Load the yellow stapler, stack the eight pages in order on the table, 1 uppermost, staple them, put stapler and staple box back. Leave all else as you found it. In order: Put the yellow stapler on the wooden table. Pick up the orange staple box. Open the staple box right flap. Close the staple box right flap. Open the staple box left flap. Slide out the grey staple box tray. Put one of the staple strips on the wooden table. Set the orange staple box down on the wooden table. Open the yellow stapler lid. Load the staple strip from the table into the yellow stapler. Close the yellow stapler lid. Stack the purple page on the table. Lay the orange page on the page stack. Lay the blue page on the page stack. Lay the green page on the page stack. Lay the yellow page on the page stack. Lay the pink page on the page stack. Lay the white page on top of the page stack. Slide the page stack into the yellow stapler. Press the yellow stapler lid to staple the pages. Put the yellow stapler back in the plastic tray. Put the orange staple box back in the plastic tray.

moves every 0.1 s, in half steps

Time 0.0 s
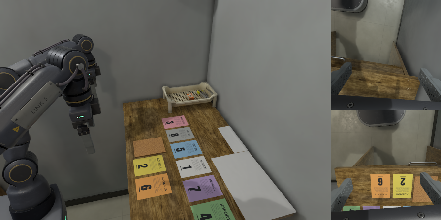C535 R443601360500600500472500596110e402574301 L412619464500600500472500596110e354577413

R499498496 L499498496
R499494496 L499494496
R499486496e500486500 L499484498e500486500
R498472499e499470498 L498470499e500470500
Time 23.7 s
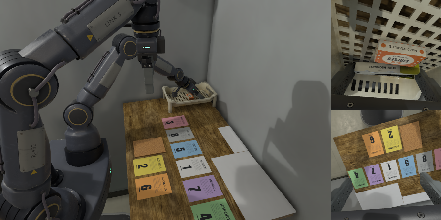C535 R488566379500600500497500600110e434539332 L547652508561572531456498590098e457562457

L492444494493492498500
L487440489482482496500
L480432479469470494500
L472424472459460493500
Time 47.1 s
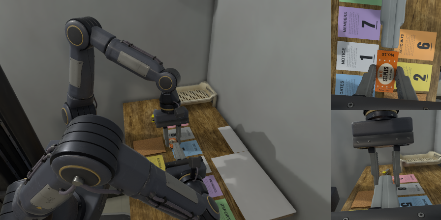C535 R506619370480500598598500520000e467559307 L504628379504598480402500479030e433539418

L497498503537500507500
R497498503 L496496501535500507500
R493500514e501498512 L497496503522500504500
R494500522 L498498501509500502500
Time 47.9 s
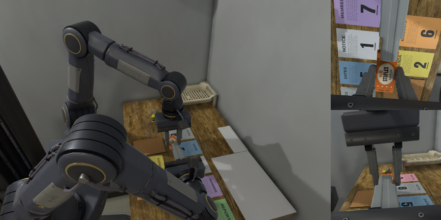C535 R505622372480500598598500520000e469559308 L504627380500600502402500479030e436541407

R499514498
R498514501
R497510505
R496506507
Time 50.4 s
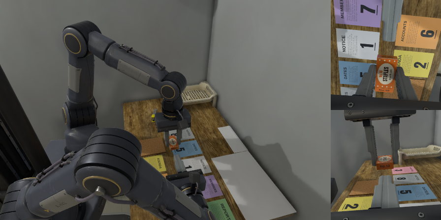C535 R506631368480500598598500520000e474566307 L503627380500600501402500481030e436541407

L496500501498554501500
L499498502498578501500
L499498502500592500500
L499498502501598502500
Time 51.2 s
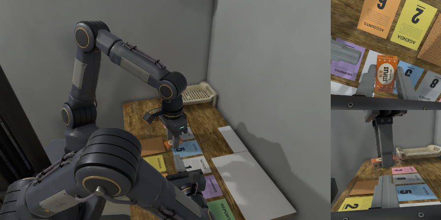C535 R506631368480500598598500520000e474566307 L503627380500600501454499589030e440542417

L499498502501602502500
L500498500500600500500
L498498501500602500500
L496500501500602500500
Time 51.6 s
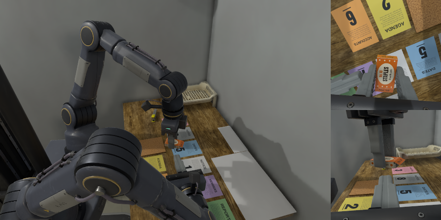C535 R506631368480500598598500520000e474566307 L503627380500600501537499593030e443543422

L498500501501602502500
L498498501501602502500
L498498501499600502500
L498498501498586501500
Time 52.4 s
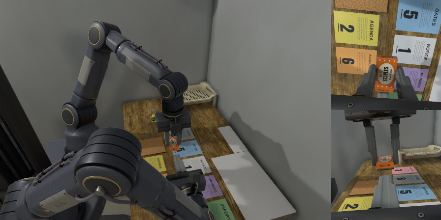C535 R506631368480500598598500520000e474566307 L504627380499600501598500521030e446545427

R496498516501500502500 L496498501500500500500
R493496529502500501500
R494492522
R496488509
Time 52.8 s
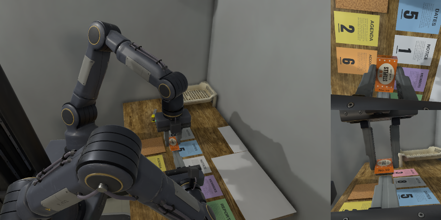C535 R505630372480499598598500520000e474565308 L503627380499600501598500521030e446545427

R496484501
R496484501
R497486503
R499486504
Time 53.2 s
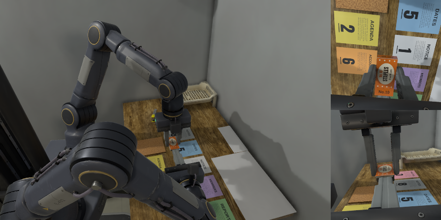C535 R505627372480499598598500520000e472563308 L503627380499600501598500521030e446545427

R499486502
R497488503
R497492503
hold
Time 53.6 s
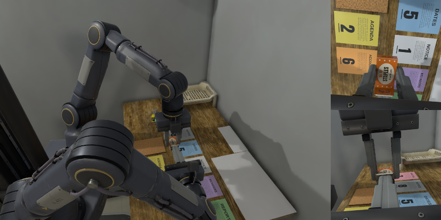C535 R505625372480499598598500520000e471562308 L503627380499600501598500521030e446545427

hold
R498500501
R500508492e508508506
R500514485
R501510487
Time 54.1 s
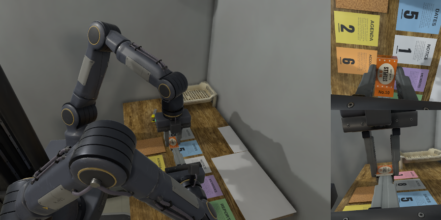C535 R505626371480499598598500520000e472563309 L503627380499600501598500521030e446545427

hold
hold
R496500501
R496500501500500500536
hold
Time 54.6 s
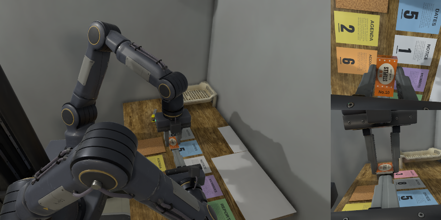C535 R505627370480499598598500520000e473564308 L503627380499600501598500521030e446545427

hold
hold
hold
hold
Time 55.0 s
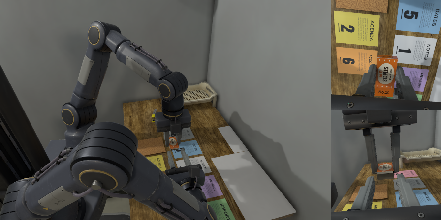C535 R505627370480499598598500520036e473564308 L503627380499600501598500521030e446545427

hold
R498500507
R495502514
R494502516
R495500514
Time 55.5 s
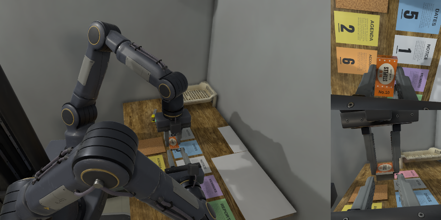C535 R505628372480499598598500520036e473564309 L503627380499600501598500521030e446545427

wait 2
R498498501
hold
R498498501500500500492
hold
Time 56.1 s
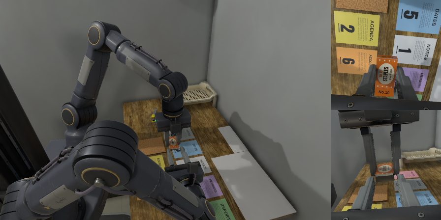C535 R505628373480499598598500520036e473564309 L503627380499600501598500521030e446545427

hold
hold
hold
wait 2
R499500496
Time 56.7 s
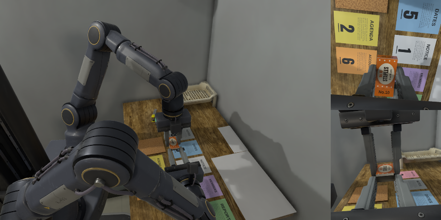C535 R505628373479499598598501521029e473564309 L503627380500600501598500521030e446545427

R500500492
R501500487
R502498485
R502498485
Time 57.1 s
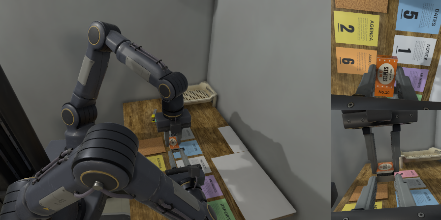C535 R506628370479499598598500521029e473564308 L503627380500600501598500521030e446545427

R502498485
R501500487
R501500487
R501498487
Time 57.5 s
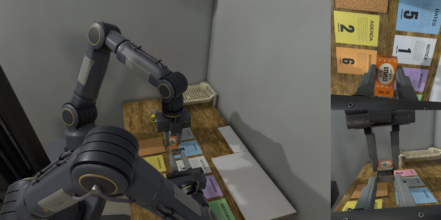C535 R506628367479499598598501521029e473564307 L503627380500600501598500521030e446545427

R500498492
R499498498
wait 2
R498500501500500500504
hold
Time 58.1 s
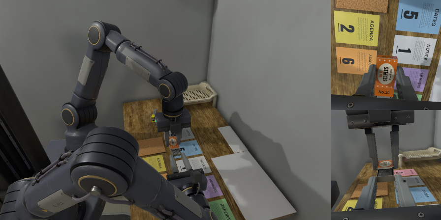C535 R506628366479499598598501521030e473565306 L503627380499600501598500521030e446545427

hold
hold
R498498499
R500498492
R500498485
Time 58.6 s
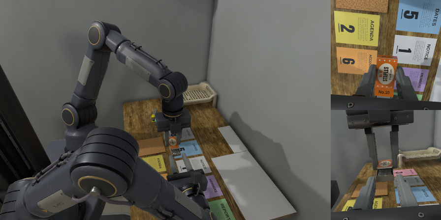C535 R506628366479499598598501521033e473565306 L503627380499600501598500521030e446545427

R502498485
R500494492495500497500 L499498502498500499500
R499488502484500496500 L497496505491500496500
R495478514476500494500 L496494509484500496500
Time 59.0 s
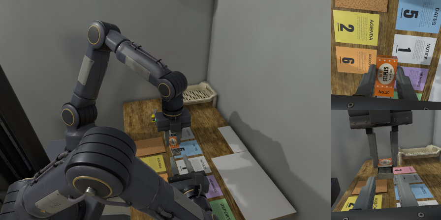C535 R507627363479504598598500521033e471562306 L503627380500600498598500521030e445545429

R495472518467500494500 L497492513478500496500
R495468520463500493500 L498492515474500495500
R497468519462500492500 L498492515474500495500
R496466518462500492500 L498490515474500495500
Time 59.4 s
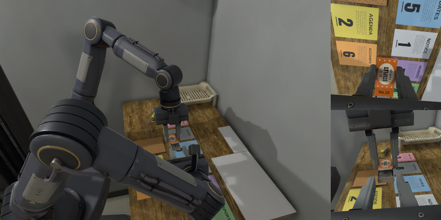C535 R507621367480526594598501521033e459551310 L503626382504598483598500521030e440543437

R496468518462500492500 L497490513471500493500
R496468516462500492500 L495490514471500493500
R496466516462500492500e453472527 L495490514474500495500
R496468516462500492500 L497490511474500495500
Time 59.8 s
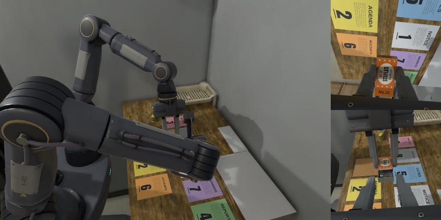C535 R506614371483556581598500521033e447544314 L503624386508592461598500521030e433543445

R496470518462500492500 L498490509474500495500
R496474518462500492500 L498490507472500495500
R494478516462500492500 L497490503472502495500
R493486514463502493500 L498490501474500495500
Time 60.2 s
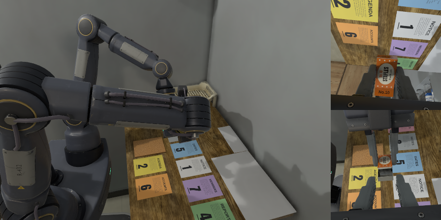C535 R506608375487578562598500521033e440540320 L503622387511581443598501520030e430543450

R495490514463502493500 L499490496474500495500
R495492514462500492500 L499490496472500495500
R493492514462500492500 L498490494471500493500
R493494512463500493500 L498490492473500493500
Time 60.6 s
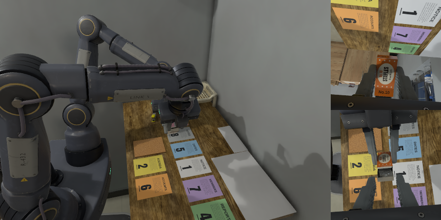C535 R505606378492592538598500520033e437540328 L503620387515567427598501521030e429545453

R493494512463500493500 L498490492474500495500
R493494512462500492500 L497492490474500495500
R493492514462500492500 L499492488472500495500
R493490514462500492500 L499492488472500495500
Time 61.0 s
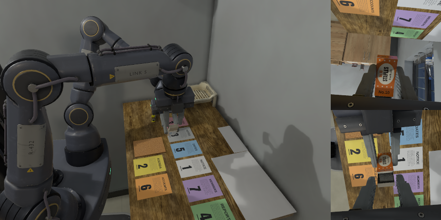C535 R504605381498599510598500520033e435541339 L503618385517550415598501521030e430547457

R495492512463500493500 L499490488474500495500e518512512
R493492512463498493500 L498490486473500493500
R493490512463500493500 L498490486473500493500
R493488512462500492500 L498490486474500495500
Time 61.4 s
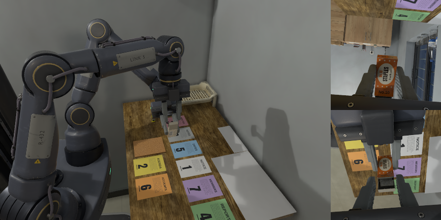C535 R503603384503598482598500520033e435545352 L503617382519531407598500521030e434550460

R493488514462500492500 L498490486472500495500
R493488512462500492500 L499490488474500495500
R495488512463500493500 L499490488476500494500
R494488510467500494500 L499492488478500496500
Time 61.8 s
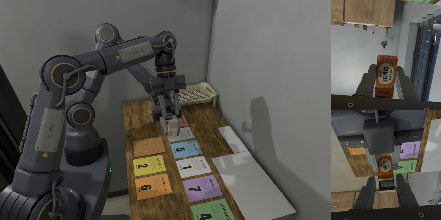C535 R502601387509589456598500520033e435552365 L504615380520512403598500520030e440556465

R494490508474500495500 L497494490482500496500
R496498501482500496500 L498494494487500497500
R498508492491500498500 L497496497487500497500
R500514485 L499498496487500497500
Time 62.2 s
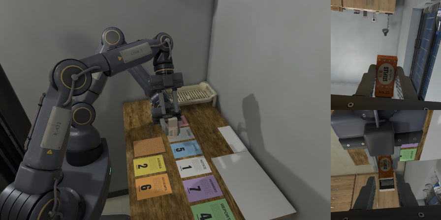C535 R502600388511582443598500520033e435557371 L504614379520500402598501520030e444560468

R500514485 L497498497487500497500
R499512490 L498498499486500495500
R498508492 L498498499487500497500
R498506494 L498498499489500499500
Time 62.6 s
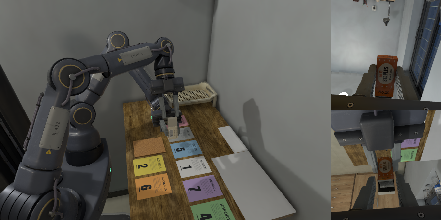C535 R502603386511582443598500520033e434556371 L504614379520489403598501520030e448565471

hold
hold
hold
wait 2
R496498495 L498500494
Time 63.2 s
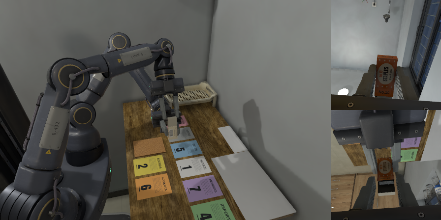C535 R502604386511582443598500520033e434556370 L503614379520487403598501520030e448566471

hold
hold
hold
R498504494
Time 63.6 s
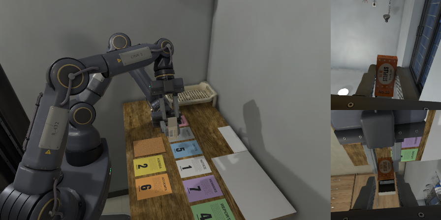C535 R502604386511582443598500520033e434556370 L504614379520487403598501520030e449566471

R500508492498498501500
R500506492
hold
R497500497
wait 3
R497498497500500500497
hold
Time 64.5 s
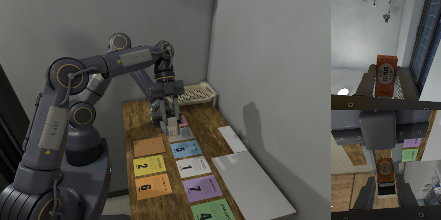C535 R503605385512581443598501521033e433555370 L504614379520487403598501520030e449566471

hold
R498498499500500500496
hold
R499500496500500500497
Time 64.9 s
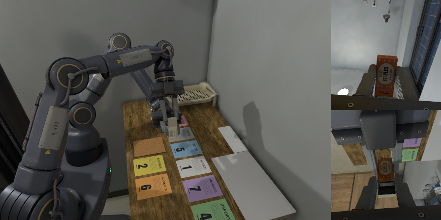C535 R502605385512581443598501521028e433556370 L504614379520487403598501520030e449566471

hold
R497498497502500499497
R498498499
hold
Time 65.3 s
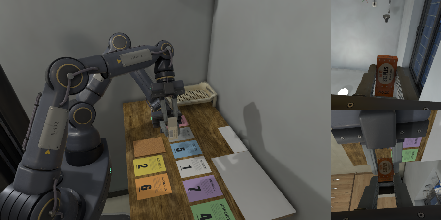C535 R502605384512581443598500521024e433555370 L504614379520487403598501520030e449566471

hold
hold
R496494501500500500496
R495488504500500500509
R494482510
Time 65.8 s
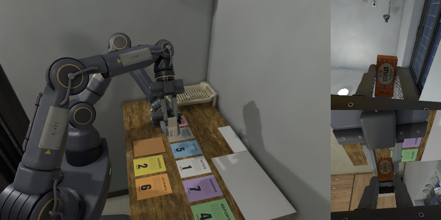C535 R502604385512581443598501521024e433555370 L504614379520487403598501520030e449566471

R491480511
R470486504504500501500
R446496492509500502500
R427516474513500503500e435456460
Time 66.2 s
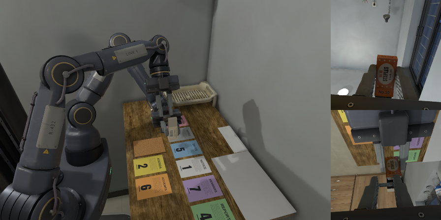C535 R498602387511583445598501521024e429552368 L504614379520487403598501520030e449566471

R417538462518502504500 L500500500502500499500
R418552474522502504500 L513512517511500501500
R425552498526500505500 L527526538522500504500
R441546526533500508500 L540538557533500506500
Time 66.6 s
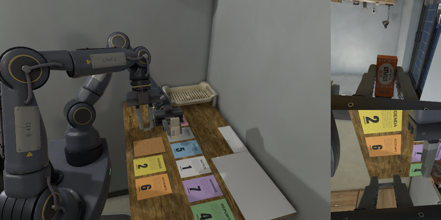C535 R480612382508591459598500521024e416543356 L507617383520495402598501520030e447565471

R457540549540500510500 L547546572539500508500
R468536567544500509500 L542544586544500509500
R474534580546500508500 L527536592544500509500
R475532583546500508500 L508522585544500509500
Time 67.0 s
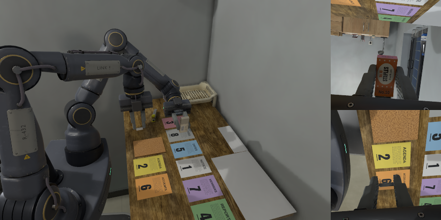C535 R472620396502599489598500521024e416541350 L515626402519526405598501520030e444560468

R476530585546500508500 L499514579544500509500
R476530585546500508500 L488508578546500508500
R476530587546500508500 L481504582546500508500
R476528585544500509500 L475500583544500509500
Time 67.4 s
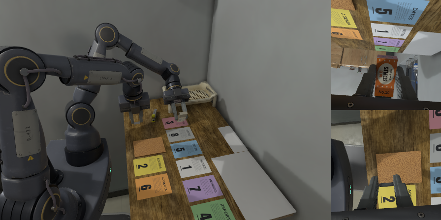C535 R468626413496598518598500521024e420541349 L514628417517554417598500521030e437553463

R476528587546500510500 L472498588544500509500
R479528584546500508500 L470496589542502509500
R479530582546500508500 L470494589544502509500
R480532580546500508500 L470494589544500509500
